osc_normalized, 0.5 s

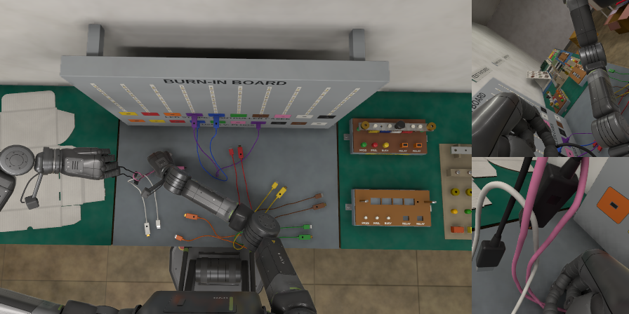R 424 219 -3, -14 22 -97, 85 53 0, 0, tips 18 40 106, 20 49 107, 7 44 65, -10 42 58, -22 41 53. L 397 247 360, 20 -41 -89, 22 91 -36, 0, tips 17 -41 108, 19 -51 109, 7 -45 63, -10 -43 56, -22 -42 51. Base. Camera 308 -67 1275, 13 -1 -99, 1 -100 1

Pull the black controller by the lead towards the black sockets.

[0.003, 0.002, -0.002, 0.000, 0.000, 0.000, 1.00, 0.000, 0.000, 0.000, 0.001, 0.000, -0.006, 0.000, 0.005, -0.006, 0.000, 0.006, -0.006, 0.000, 0.000, 0.000, -0.015, 0.008, 0.494, 0.000, 0.000, 0.000, 1.00, 0.000, 0.000, 0.000, 0.000, 0.000, 0.000, 0.000, 0.000, 0.000, 0.000, 0.000, 0.000, 0.000, 0.000, 0.000, 0.000, 0.000, 0.000]
